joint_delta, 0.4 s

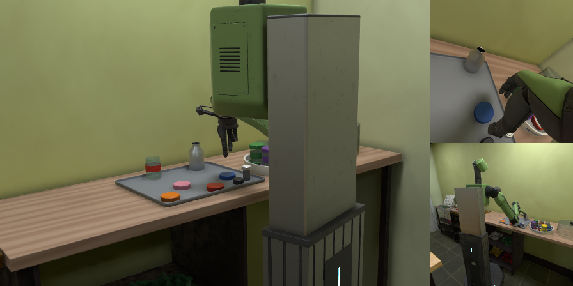R joints 4 33 117 -103 59, 443 -386 108, -3 -3 -100, 54 -84 1, 68, tips 15 5 124, 23 88 125, 6 89 126, -10 40 66. Torso joints 796. Base. Camera -630 952 496, 63 -75 -21, -77 -64 -3

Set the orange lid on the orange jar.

R470434554561357500t500500500i500500500m500500500r500500500 B500500500
